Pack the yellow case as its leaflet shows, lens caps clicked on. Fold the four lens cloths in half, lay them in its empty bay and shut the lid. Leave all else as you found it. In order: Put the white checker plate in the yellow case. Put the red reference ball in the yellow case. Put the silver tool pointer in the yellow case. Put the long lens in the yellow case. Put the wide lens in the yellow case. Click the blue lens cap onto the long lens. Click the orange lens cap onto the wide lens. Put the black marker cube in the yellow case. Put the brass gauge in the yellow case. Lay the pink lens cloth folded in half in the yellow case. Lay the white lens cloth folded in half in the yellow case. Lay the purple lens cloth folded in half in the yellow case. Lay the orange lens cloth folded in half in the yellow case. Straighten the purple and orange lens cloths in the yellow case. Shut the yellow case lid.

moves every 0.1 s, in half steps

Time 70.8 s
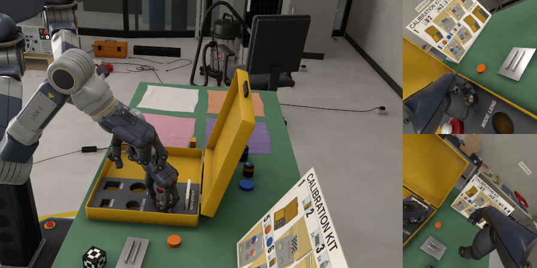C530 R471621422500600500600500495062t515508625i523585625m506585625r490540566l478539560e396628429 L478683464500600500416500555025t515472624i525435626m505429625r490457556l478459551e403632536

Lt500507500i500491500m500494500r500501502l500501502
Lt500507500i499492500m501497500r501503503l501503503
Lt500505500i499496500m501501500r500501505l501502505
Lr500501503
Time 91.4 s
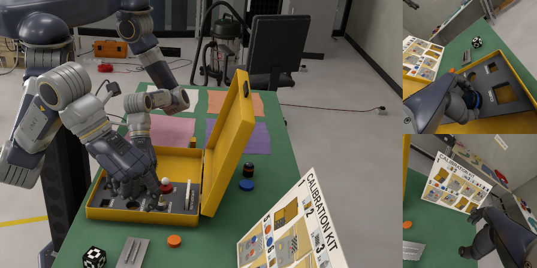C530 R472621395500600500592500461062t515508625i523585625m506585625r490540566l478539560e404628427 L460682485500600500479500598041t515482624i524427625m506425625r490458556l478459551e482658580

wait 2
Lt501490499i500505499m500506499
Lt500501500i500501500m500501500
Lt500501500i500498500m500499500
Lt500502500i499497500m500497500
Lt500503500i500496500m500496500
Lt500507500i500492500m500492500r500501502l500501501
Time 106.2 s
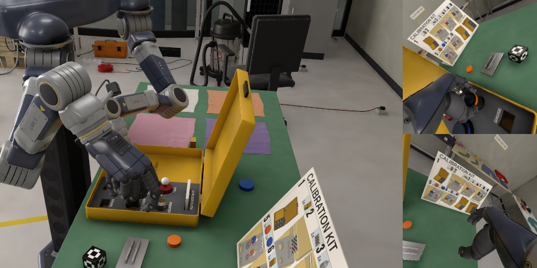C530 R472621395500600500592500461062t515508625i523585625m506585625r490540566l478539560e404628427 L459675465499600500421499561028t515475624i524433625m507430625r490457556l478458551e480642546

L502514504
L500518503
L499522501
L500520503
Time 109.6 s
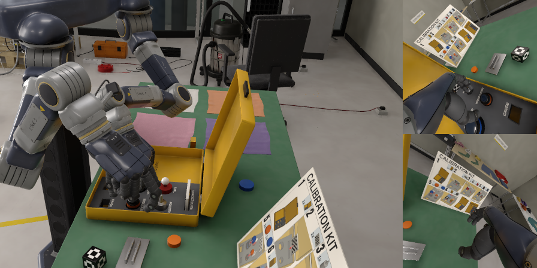C530 R471621395500600500592500461062t515508625i523585625m506585625r490540566l478539560e404628427 L461667471501600499424501565052t515487624i524420625m506419625r490460566l479461560e483642548

L519458562500516500500t500504500i500496500m500497500
L520464560501516501500t500504500i500496500m500496500
L517468552501512499500i500497500
L511478538501508499500
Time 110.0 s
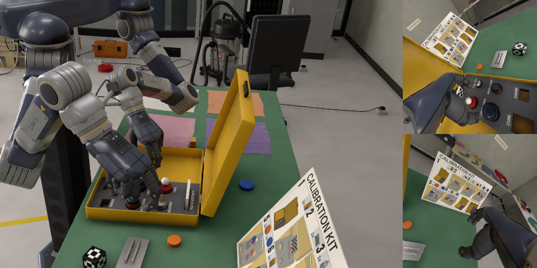C530 R472621395500600500592500461062t515508625i523585625m506585625r490540566l478539560e404628427 L466659483501600499431501572061t514491625i524415625m506415625r490460566l479461560e489644557

L505486524500506500500
L502494513
hold
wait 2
Lt501501500i500498501
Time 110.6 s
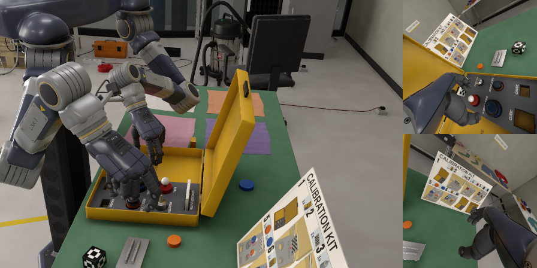C530 R472621395500600500592500461062t515508625i523585625m506585625r490540566l478539560e404628427 L466658485500600500432501574061t514491625i524415625m506415625r490460566l479461560e490645560

Lt501506500i498493501m499511498
Lt500513500i494487500m499533480
Lt500517499i494484499m499538461
Lt500515498i494487498m500525457
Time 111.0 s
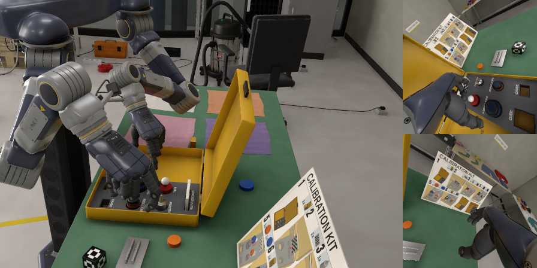C530 R472621395500600500592500461062t515508625i523585625m506585625r490540566l478539560e404628427 L466658485500600500432501574067t515507624i518398625m505453594r490460566l479461560e490644560

Li498494498m500508476
Li498498499m501501490
Lm501501495
hold
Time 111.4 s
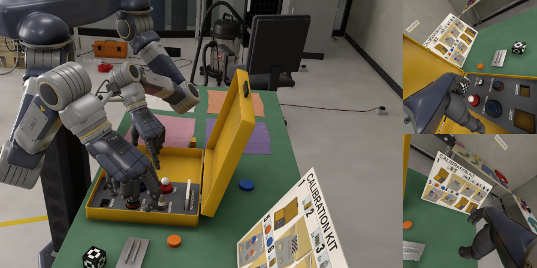C530 R472621395500600500592500461062t515508625i523585625m506585625r490540566l478539560e404628427 L466658485500600500432501574072t515512623i516394624m506456576r490460566l479461560e490644560

hold
hold
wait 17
L503498511500502500500t500496501i500504501
L509498525t500498501i500502501
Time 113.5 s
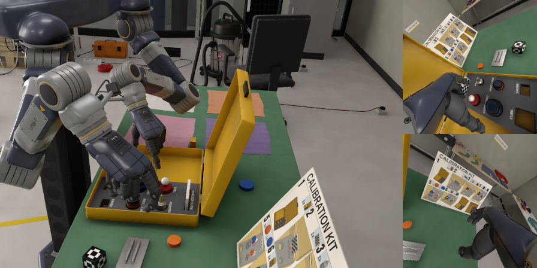C530 R471621395500600500592500461062t515508625i523585625m506585625r490540566l478539560e404628427 L467658486500600500433501574069t515511623i516396624m506457575r490460566l479461560e491645560

L518498548499504501500t500500501
L526500566499506504500t500500501e511522573
L532500583497508506500e507526595
L537498592497510506500t500497501i500501500e493532612
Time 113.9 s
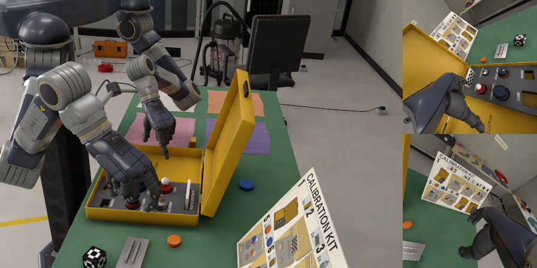C530 R472621395500600500592500461062t515508625i523585625m506585625r490540566l478539560e404628427 L473658501497600498437500578069t515510623i516396624m506457575r490460566l479461560e492650576

L539498595497510506500t500499501e476532618
L538498594497510506500t500499501i500502501e461530617
L535500591497508506500e439532605
L535500585499508504500t500499500e426528590
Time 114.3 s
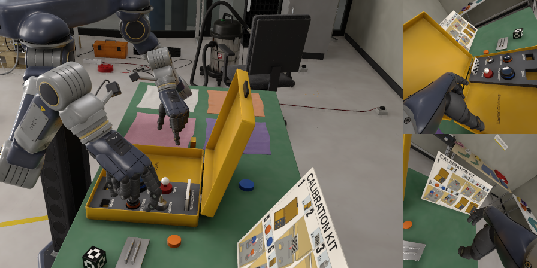C530 R472621395500600500592500461062t515508625i523585625m506585625r490540566l478539560e404628427 L481658521492600495443499582066t515508624i516398625m506457575r490460566l479461560e483657601

L536500584499508504500t500499500e414526570
L536498584497508503500
L534500587497508503500t500497501i500503501
L537500592499508504500t500499500i500502500
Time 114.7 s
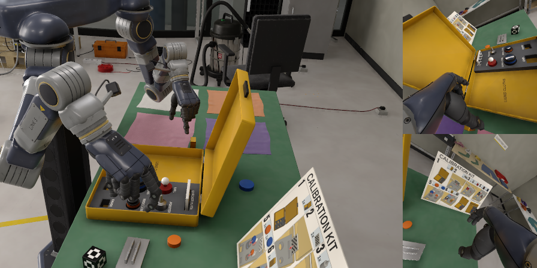C530 R471621395500600500592500461062t515508625i523585625m506585625r490540566l478539560e404628427 L488658537490599493448500585064t515507624i516399625m506457575r490460566l479461560e464661616

L545502592497508506500t500497500
L556506589497510506500t500492501i500507501m500500498r500500499l500500499
L566510579496510510500t500498500i500499499m500500499r499500500l501500500
L578514560495508517500r500500501
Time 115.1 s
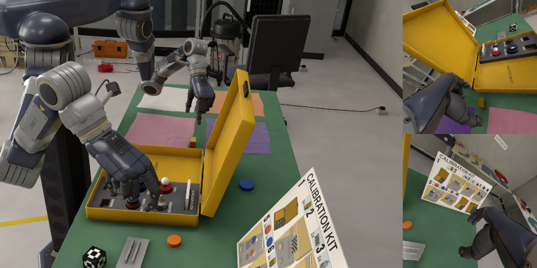C530 R471621395500600500592500461062t515508625i523585625m506585625r490540566l478539560e404628427 L502659557482598491455500589054t515501625i516409628m506457573r490460566l479461559e457659625

L589518543492506520500t499500499i499494498m500500501r500500501l500500501
L597520528489506520500i499495498
L598522518489506520500t500497500
L599524514491504521500i500495498e579458509
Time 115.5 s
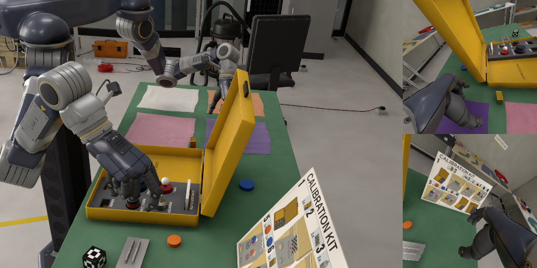C530 R472621395500600500592500461062t515508625i523585625m506585625r490540566l478539560e404628427 L523664562465593485460499591053t515500624i515407627m506457574r490460566l478461560e471651630

L596526503491504519500t500495501i500496499r500500499l500500499e582456498
L593528486491504519500t500498500i500493498
L581530464492502517500i500502498
L563530439495500511500t500498500i500497499
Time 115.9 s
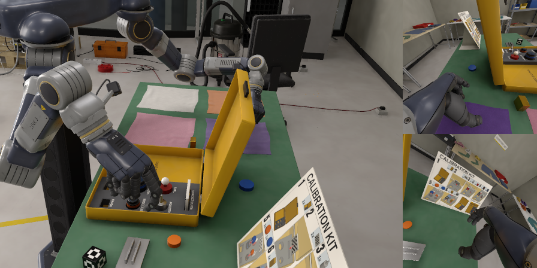C530 R472621395500600500592500461062t515508625i523585625m506585625r490540566l478539560e404628427 L542670556452585480462500593050t515498625i515407627m506457574r490460566l478461559e490642625

L547528421497500506500t500500499i500495499r500500501l501500500
L536526413499500504500i500501499
L526528409499498504500t500501500i500503499
L517528406499498504500i500502499e538484437
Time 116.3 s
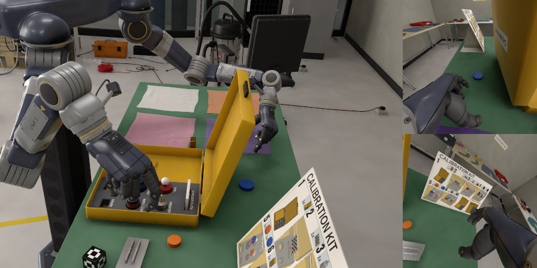C530 R472621395500600500592500461062t515508625i523585625m506585625r490540566l478539560e404628427 L550675536448583479462500593051t515498624i515407625m506457574r490460566l479461559e501638611

L507526405499500504500t500499501i500503500e531484435
L496526405t500494500i500504501m500500499r500500499e521492437
L486524410t500499500i500503500m500499500e511498442
L482520420t500496500i500505500m500500499e506500450
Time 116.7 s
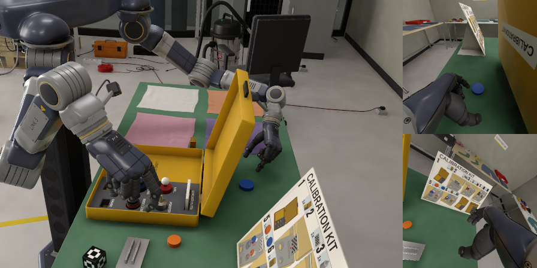C530 R472621395500600500592500461062t515508625i523585625m506585625r490540566l478539560e404628427 L549680515446582479463500593046t515494625i515410626m506456574r490460566l479461559e506636598

L484516438t500502500i500499500m500500501
L488510461i500499500
L492504479
hold
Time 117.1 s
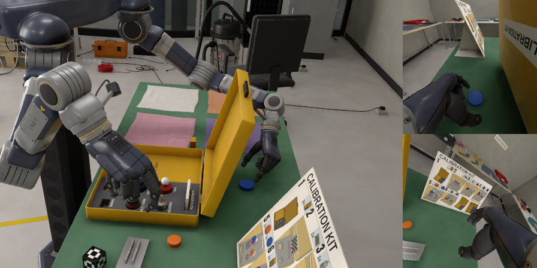C530 R472621395500600500592500461062t515508625i523585625m506585625r490540566l478539560e404628427 L547682507447582479462499593047t515496625i515410626m506456575r490460566l479461559e507636591

hold
hold
hold
L497500500
L496504496
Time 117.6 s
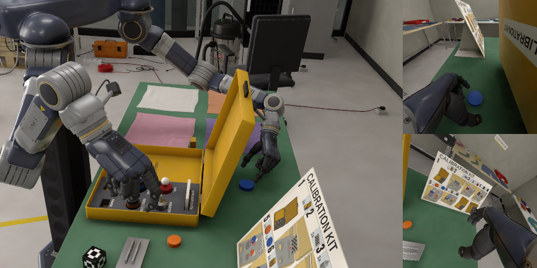C530 R472621395500600500592500461062t515508625i523585625m506585625r490540566l478539560e404628427 L547683507447582479462500593047t515496625i515410626m506456575r490460566l479461559e507636591

L493508490
L491510486t500501500i500499500
L490516482499498499500t500496500i500504500m500500499
L490520482t500498500i500502500
